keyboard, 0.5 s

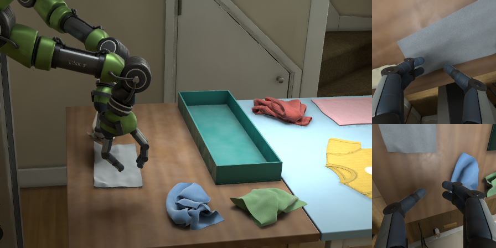R -118 672 1307, 24 97 5, 95 -24 18, 32, tips 0 -25 145, 12 24 147, -12 24 147. L -199 701 1543, 5 100 7, -32 9 -94, 38, tips 0 28 145, 12 -27 147, -12 -27 147. Base. Camera 788, 1 39 92, 100 -4 0

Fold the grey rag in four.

R> d43 r6 s16 L> d16 f4 s22 k3 q18 j2
